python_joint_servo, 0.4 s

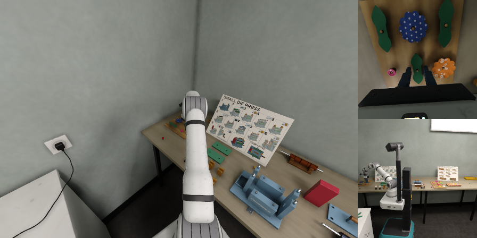R joints 34 57 61 0 62 -46, 640 -390 31, 0 0 -100, 21 -98 0, 32. Torso joints 442. Base. Head -32 36. Camera -2 103 688, 68 -43 -59, -54 -84 0
arm.servo_j([0.592, 0.995, 1.073, 0.000, 1.077, -0.803])
arm.gripper.move(0.032)
torso.move(0.442)
base.move(0.000, 0.000, 0.000)
head.move(-0.567, 0.635)

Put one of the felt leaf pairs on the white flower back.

arm.gripper.move(0.015)
